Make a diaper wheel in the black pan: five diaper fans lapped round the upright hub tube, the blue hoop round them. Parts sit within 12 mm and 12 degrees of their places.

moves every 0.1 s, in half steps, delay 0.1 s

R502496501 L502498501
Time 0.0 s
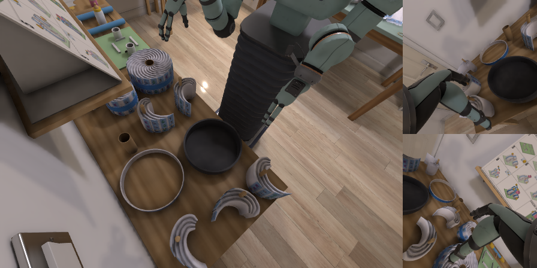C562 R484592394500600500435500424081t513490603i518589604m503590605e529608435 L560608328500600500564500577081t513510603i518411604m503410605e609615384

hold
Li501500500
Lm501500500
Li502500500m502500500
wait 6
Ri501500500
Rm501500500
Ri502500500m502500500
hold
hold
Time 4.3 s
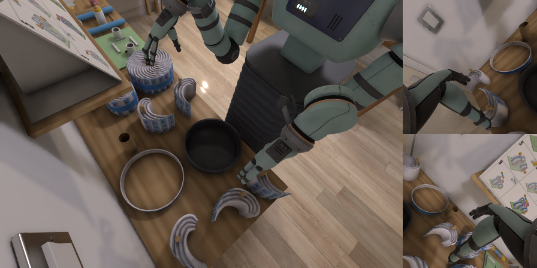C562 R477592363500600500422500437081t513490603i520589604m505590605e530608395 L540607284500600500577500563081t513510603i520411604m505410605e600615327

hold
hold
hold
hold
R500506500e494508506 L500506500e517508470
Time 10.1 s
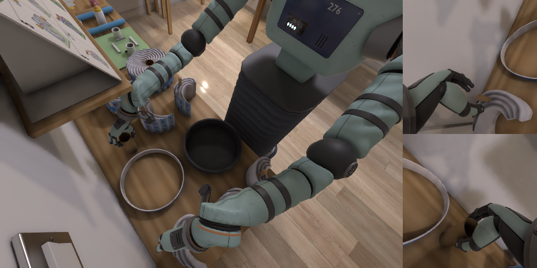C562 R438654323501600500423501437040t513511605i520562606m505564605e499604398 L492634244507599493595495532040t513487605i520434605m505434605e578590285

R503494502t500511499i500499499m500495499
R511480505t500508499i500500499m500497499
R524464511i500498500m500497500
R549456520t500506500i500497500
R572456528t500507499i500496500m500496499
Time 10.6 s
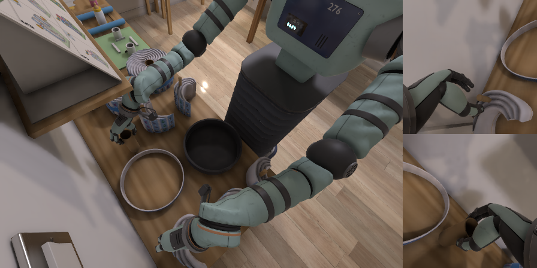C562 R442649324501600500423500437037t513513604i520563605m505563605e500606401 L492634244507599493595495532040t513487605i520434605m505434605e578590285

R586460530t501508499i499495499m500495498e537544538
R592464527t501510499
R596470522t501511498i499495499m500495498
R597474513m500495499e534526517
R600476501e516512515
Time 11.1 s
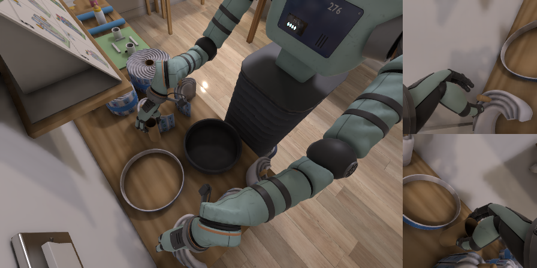C562 R466639331500600499422500437035t513514604i520562605m505562605e511618410 L492634244507599493595496532040t513487605i520434605m505434605e578590285

R599478491t500510499e512508503
R600482482e507502493
R601488477e503498488
R601492480e505498484
R601494484e503498485
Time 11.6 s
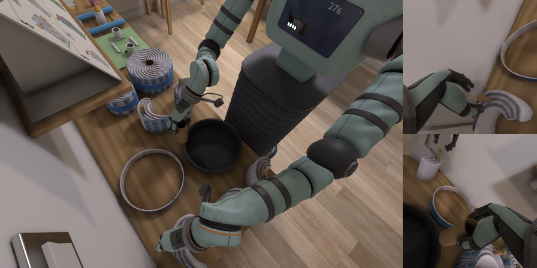C562 R492635328500600500422500437035t513514604i520562605m505562605e515621412 L492634244507599493595496532040t513487605i520434605m505434605e578590285

R599498491e495496485
R595500497e494494487
R578504501e500496488
R558504502e511502490
R538504503e514506493
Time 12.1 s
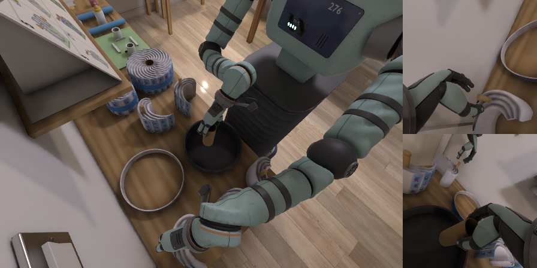C562 R516636326500600500423500437035t513514604i520562605m505562605e516620408 L492634244507599493595496532040t513487605i520434605m505434605e578590285

R522504503e509504497
hold
hold
hold
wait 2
R501498503 L502492504
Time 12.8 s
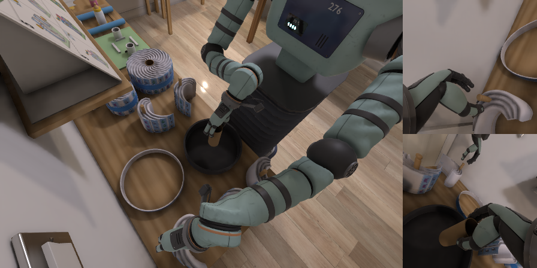C562 R520637327501600500423501437035t513514604i520562605m505562605e518621408 L492634244507599493595496532040t513487605i520434605m505434605e578590285

hold
L502494504
hold
hold
R503518502501500503500
R503540502502500504500
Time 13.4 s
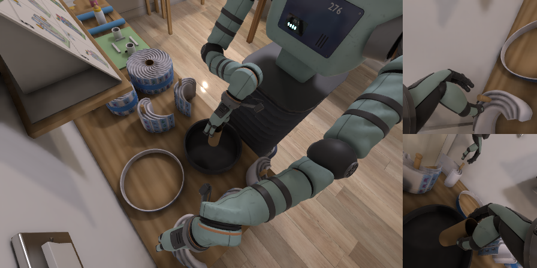C562 R520637327501600500423501437035t513514604i520562605m505562605e518621408 L492634245507599493595496532040t513487605i520434605m505434605e578590285

R504554501503500502500
R504558501503500502500e486496507
R503548502e486494507
R501530503
R501512503
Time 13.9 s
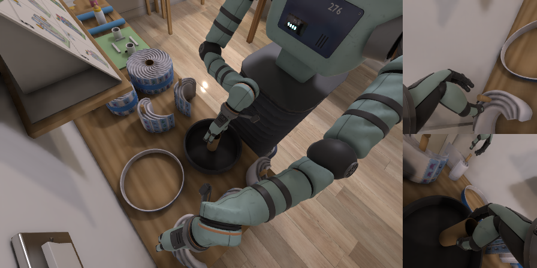C562 R521651327498600503422500437035t513514604i520562605m505562605e516621410 L492634245507599493595496532040t513487605i520434605m505434605e578590285

hold
hold
R502500501
Rt501507499i500497500m500496499 L502498501t500497500i500503500m500503500
R501498503t500502500i500499500m500499500 L502510501500502500500t500495500i500505500m500505500
Rt500499500i500501500m500501500 L502522501i500505500m500505500
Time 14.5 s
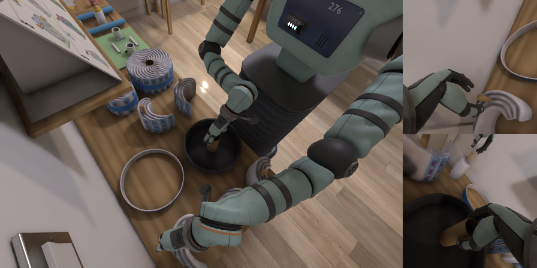C562 R521653327498600502423500437035t513514604i520562605m505562605e515621411 L492634245507599493595496532039t513487605i520434605m505435605e578590285

Rt500499500i500501500m500501500 L501534503t500495500i500505500m500505500
R502496504t500498500i500502500m500502500 L501538503500502500500t500496500i500505500m500505500
Rt500498500i500502500m500502500 L502532501t500496500i500505500m500505500
Rt500494500i500506500m500507500 L503522502500500500500t500496500i500505500m500505500
Rt500490500i500511500m500511500 L502510504t500495500i500505500m500505500
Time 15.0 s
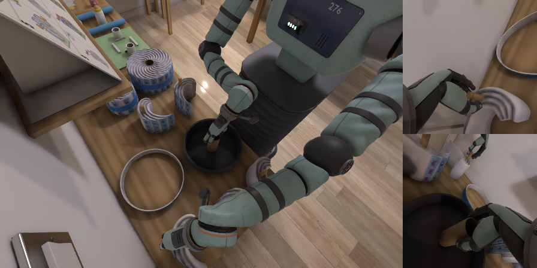C562 R521653327498600502423500437040t513512605i520564605m505564605e516621411 L492643244507599493595495531025t513480605i520442605m505443605e576590287

R502494501t500492500 Lt500495500i500505500m500505500
R502474501 Lt499495500i500506500m500505500
R501452503 Lt499495500i500506500m500505500
R497438508500496500500e499498494 Lt500495500i500506500m500506500
R496436514499490502500e488496500 Lt500495500i500506500m500500499
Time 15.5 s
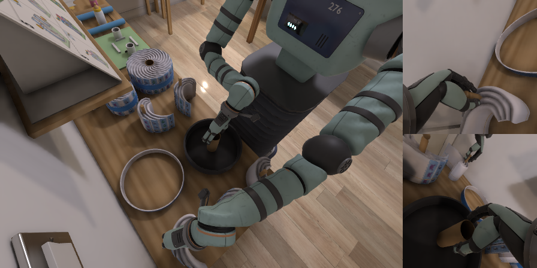C562 R521648327498600502423500437059t513503605i520575605m505575605e517621410 L492645244507599493595495531011t513473605i520450606m505449606e575590288

R489450524499482502500 Lt500499499i500506499m500499499
R483468534497474501500 Lt500495498i500502498m500503498
R477478542497468501500 Lt501491497i499503498m500507498
R475484546496466502500 Lt501492498i499501499m500505499
R477488547496464502500 Lt501492498i499503499
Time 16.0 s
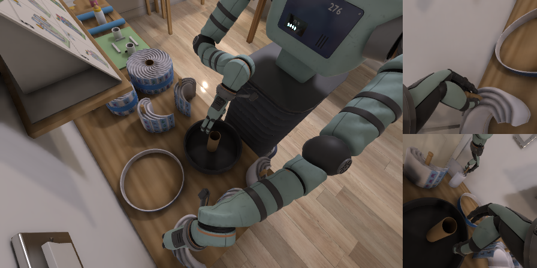C562 R517636334497600500437498423060t513503605i520575605m505575605e508618418 L492645244507599493595495531007t512472605i520453605m505451605e575590288

R477488547497464501500
R477490547498464499500e448446576
R477492547497464498500e456440579 L503492502
R477492547496464499500e466440578 L503474507
R477492547496464499500 L505454518500502500500
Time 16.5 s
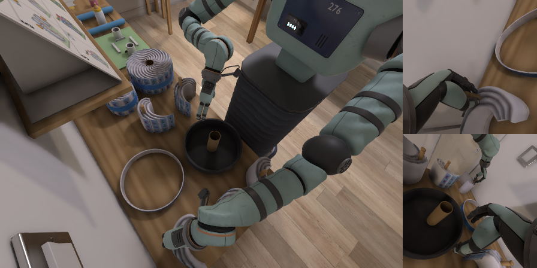C562 R510634347497600495467495406060t513503605i520575605m505575605e493605439 L492645245507599493595495531007t513471605i520453605m506451605e576590288

R477492547497464498500 L509438537500508500500
R477492547497464498500 L512428558500514500500t501492498m500505498
R477492547497464498500 L513432575500516500500t501491497i499504499
R478494545497464498500 L515440586501518498500t501490497
R478494545497464498500 L517450592503520499500m499505498
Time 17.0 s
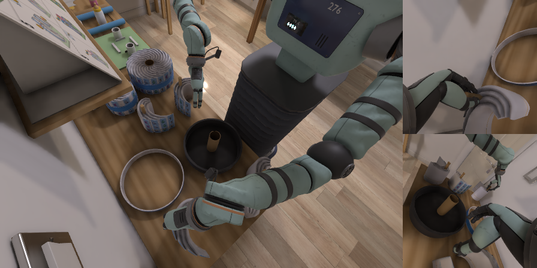C562 R503632359501600491501491400060t513503605i520575605m505575605e487586458 L494629257506599492597496523006t513471605i520453605m506451605e582597287

R476494544497464498500 L515456594503522499500i499505498
R475496546498464499500 L516460596501522498500
R475496546498464499500 L517464599501522498500
R476496544497464498500 L516468601503522499500
R478496545497464498500 L517472602503522499500
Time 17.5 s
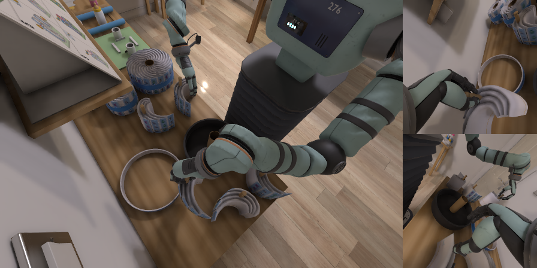C562 R496632372506599490534488407060t513503605i520575605m505575605e486569467 L497618282505599491600495503005t513471604i520454605m505452605e584603292

R479496544498462496500 L517474602501522498500
R479498544498462496500 L518476600501522498500e491498506
R479500544498464496500 L517478602503522499500e492490495
R480502542499464497500 L517482602503522499500e487492501
R483504534499470497500 L517486602501522498500e484486499
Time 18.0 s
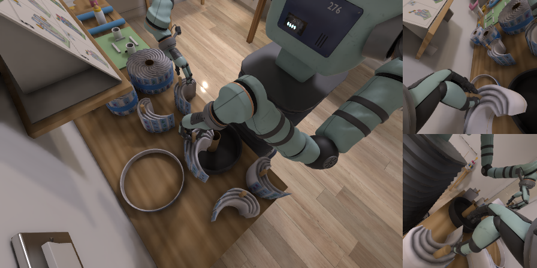C562 R489632384512599490563484424060t513503605i520575605m505575605e488568470 L501612310503599490598495483005t513471604i520454605m505452605e583605295

R487506527499478497500 L518490597501522498500e482486502
R494508517500486500500 L514494581502518501500e484486502
R500506507502492501500 L512500563503514499500e488486497
R503502502 L509506537501510498500e494492498
L506508516e499502502
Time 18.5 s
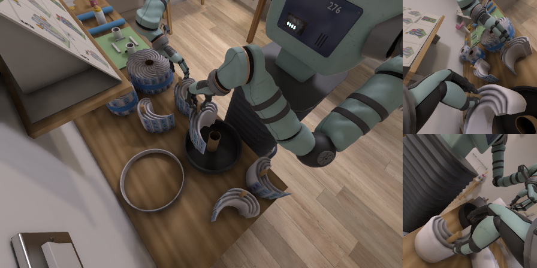C562 R485634391516598492576482437060t513503605i520575605m505575605e487570468 L504610334501599490594495466005t513471604i520454605m505452605e579601295

R503498499500500500500
L503498502502500501500
R503496499 Lt499491497i499503499m500505498
hold
hold
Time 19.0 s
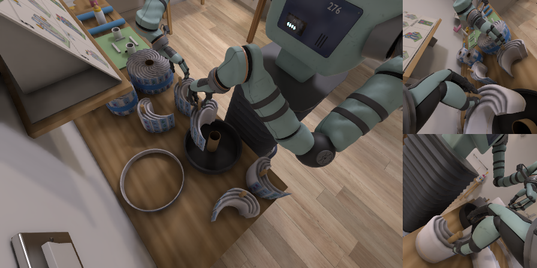C562 R485635391516598492576482438060t513503605i520575605m505575605e487570468 L505612336501600490593495464005t513471604i520454605m505452605e579602295

hold
R504496498 L504498498
hold
L504496498
hold
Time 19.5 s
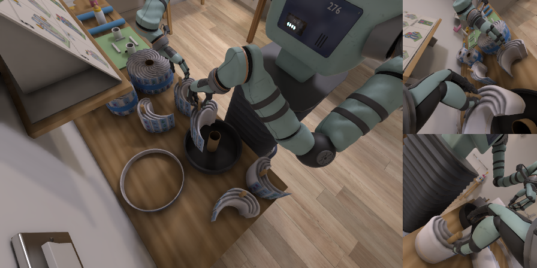C562 R485634391516598492576482438060t513503605i520575605m505575605e487570468 L505612336501600490593495464005t512470604i520454605m505452605e579602295

hold
Rt500503500i500497500m500497500 L502500501494502501500
Rt500508500i500495500m500495500 L501506503486504503500
Rt500510500i500495500 L502516504488504504500
Rt500505500i500495500m500495500 L502528504493502503500
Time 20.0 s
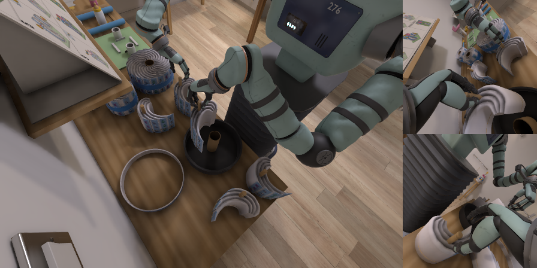C562 R485634391516598492576482438055t513505605i520573605m505573605e487570468 L504613335500599485593494463005t512470604i520454605m505452605e579602296

Rt500504500i500495500m500495500 L502548501
Rt499500500i500499500m500499500 L503568499
Rt500505500i500498500m500498500 L502580497
Rt500501500i500498500m500498500 L502582494
Rt500502500i500498500m500498500 L498570489
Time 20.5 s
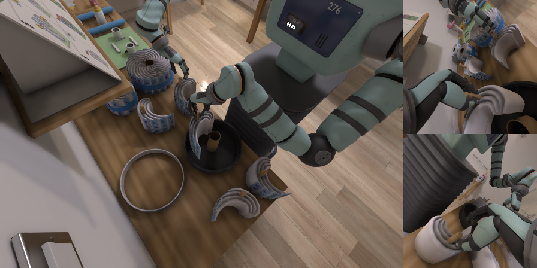C562 R485634391516598492576482438044t513512605i520568605m505568605e487570468 L504629336499598483592494462004t512470604i520454605m505452605e585608298

Rt500506499i500496499m500496499 L496554483t501492498m500506497
Rt500499500i500499500m500499500 L497538486
Rt500499500 L500524493
L502510497
hold
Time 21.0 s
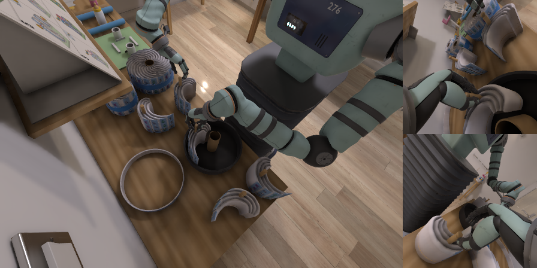C562 R485634391516598492576482438038t513514604i520565605m505565605e487570468 L503644333499598483592494462004t513470604i520454605m506453605e589612299

hold
R502508501t500505500i500495500m500495500 Lt500496499i500502500m499502499
R502522501 L503498499t500501500i500500501m500501500
R502532501i500495500 Li500499500m500499500
R503536502t500504500i500495500m500495500 Lt500502500i500498499m500498500
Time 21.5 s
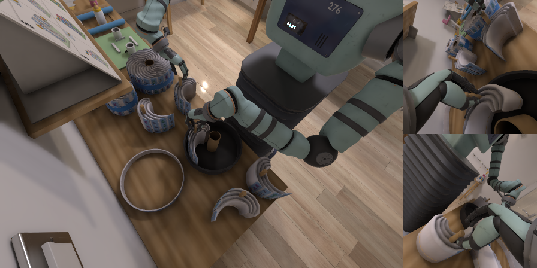C562 R485637391516598492576482438033t513516605i520562605m505562605e487572468 L503644333499598483592494462005t513471605i520453606m506452605e589612299

R503532502t500504500i500495500m500495500 Lt500502500i500496500m500497500
R503522499t500504500i500495500 L503492499t500503500i500497500m500497500
R503510499501502503500t500504500i500495500m500495500 L503472499t500508500i500490500m500491500
Rt500505500i500495500m500495500 L504448498500498500500t500513500i500486500m500485500
R503496502500500500500i500495500m500495500 L506436494500494500500t500512500i500486500m500486500
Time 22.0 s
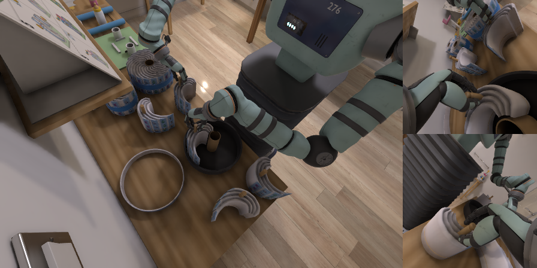C562 R485645391516598492576483437021t513521605i520555605m505556605e488577467 L503642332499598483592494462014t513475605i520449606m506448605e589611298

R502496501t500505500i500495500m500495500 L510438488502490501500m500491500
Rt500505500i500495500m500495500 L518454476501482503500
Rt500505500i500495500m500495500 L526472464502474504500
Rt500505500i500494500m501500500 L530484457504468505500
Rt500500499i500494500 L532488454504464505500
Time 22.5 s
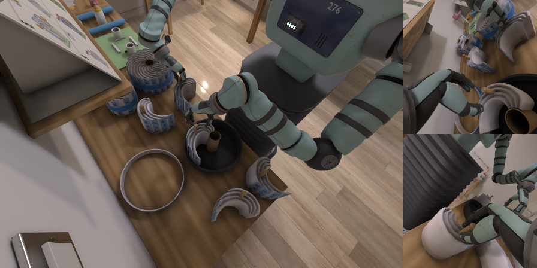C562 R485645391516598492576482437009t513527605i520548606m505550606e488577467 L506629327500599484597496476039t512486605i520435606m506434605e589610295

Rt500504499i500499499m500497499 L534492451502464504500
Rt500508498i499498498m499494498 L534496451502464504500
Rt501509498 L534498451503464507500
Ri499498499m500495498 L533498452503464507500
Ri499497499 L533498452501464506500
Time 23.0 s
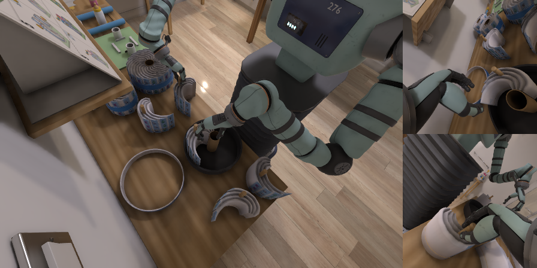C562 R485645391516598492576483437006t513528605i520546605m505549606e488577467 L515627314499599487600502510040t512487605i520435606m506434605e600614294

R503492499 L534500451501462506500
R504474498 L534500451500462507500
R503450495500502500500 L533500452498464506500
R503424485500510500500 L534500451498464506500
R506408473500516500500t500509498m499494498 L534500451498464506500
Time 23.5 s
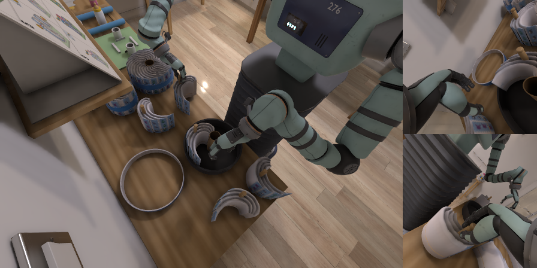C562 R485640391516598492575483437006t513529605i520546605m506549606e488574468 L524628301498599488590507544040t512487605i520435606m506434605e610619296

R510410459500524500500t500509497i499496499e492448505 L534502451498464506500
R510418447500532500500t500510496m499494497 L533504452498464506500
R513432444498536499500 L533504452498462506500
R516448446498536499500t500510497i499495498 L534504451497462505500
R518460450498536499500t500509497 L533506452496464507500
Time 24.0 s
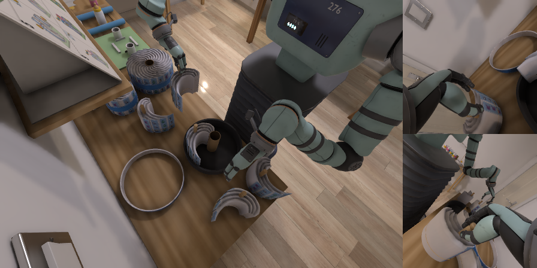C562 R487618379513599489557483420005t514529604i520546606m505549606e486561469 L533629287496599487568512572040t512487605i520435606m506434605e617622300

R520466451497536501500 L532510454496466507500e517504506
R522472452499536502500 L528512461497470505500e514502504
R522478455500536500500 L522512469498478503500
R523482458500536500500 L514512483497486501500
R526484460500536500500 L507508493
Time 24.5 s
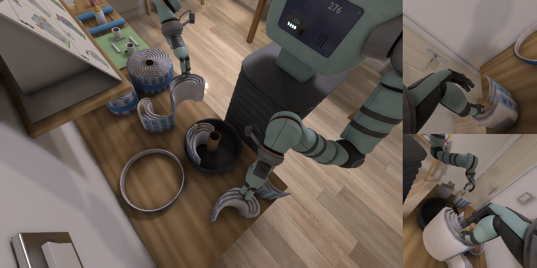C562 R492610366508599485527483405005t514529604i520545605m505548605e483557465 L541633276496598483544517588040t512487605i520435606m506434605e621624303

R528486464498536499500 L504504498500498500500
R530488465498536499500
R531490467499536502500
R532490469499538502500
R533492471498538499500
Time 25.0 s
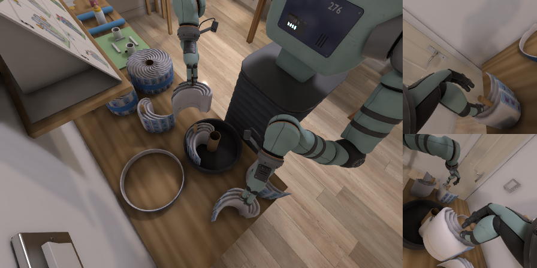C562 R499607355502599483494483402005t514529604i520545605m505548605e479562456 L541634275497598482541517589040t512487605i520435606m506434605e622624303

R535496475498536499500t499509497
R535498480500530500500e502578439
R537496476498522503500e539652432
R532496480498522503500e602720423
R525496488497524501500e667730408
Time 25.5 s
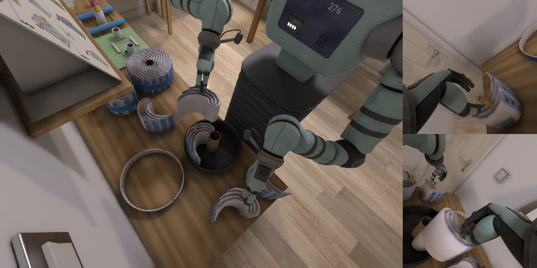C562 R508607348497598482466482408004t513530604i520545605m505548605e481585440 L541634275497598482541517589040t512487605i520435606m506434605e622624303

R521504497500526500500e719694394
R522508500504524501500e717626400
R531506496504526501500e667560423
R540506493502532501500e613524447
R544508491502536501500e577510466
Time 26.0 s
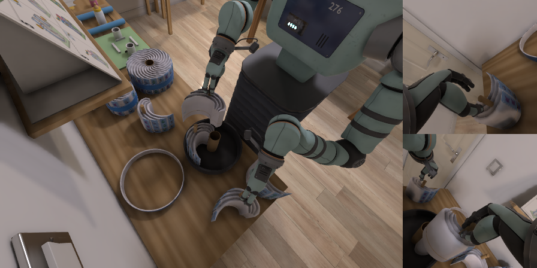C562 R515608346494598483445482418004t513530604i520545605m505548605e530628416 L542634275496598482541517589040t512487605i520435606m506434605e622624303

R548508493502536501500e553502477
R547508497500532500500e536500488
R543510500499530502500e528502490
R533510500500524500500e520500491
R523506501500514500500e512500496
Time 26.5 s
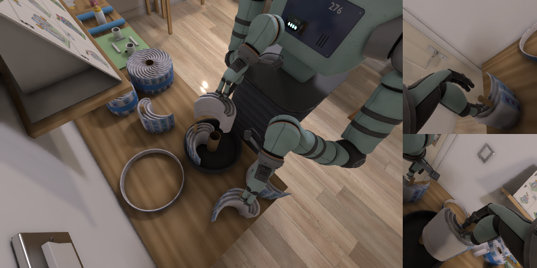C562 R527611344488598486422482440004t513530604i520545605m505548605e545629410 L541634275497598482541517589040t512487605i520435606m506434605e622624303

R513502502500506500500e504500501
hold
R501498503
hold
hold
